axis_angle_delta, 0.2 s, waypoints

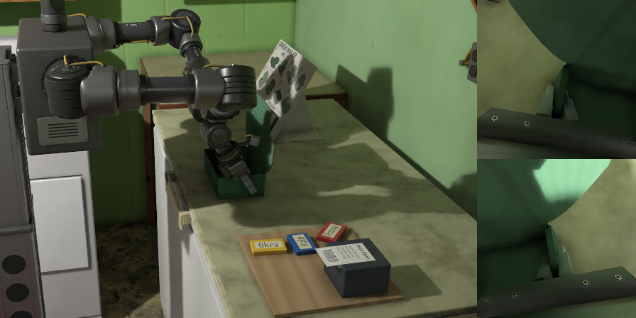R 559 -95 27, 51 -2 -86, -3 -100 0, 9. L 567 115 27, 51 -2 -86, -3 -100 1, 13. Base. Camera 43 -1754 870, 25 88 -40, 96 -27 1

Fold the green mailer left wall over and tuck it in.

right position: 0.1 0.0 -0.7; rotation: -0.05 -0.63 0.78 0.9; gripper: 0.8
left position: 0.1 0.1 0.0; rotation: 0.16 -0.98 0.11 1.8; gripper: 1.3
base: 0.0 0.0 0.0
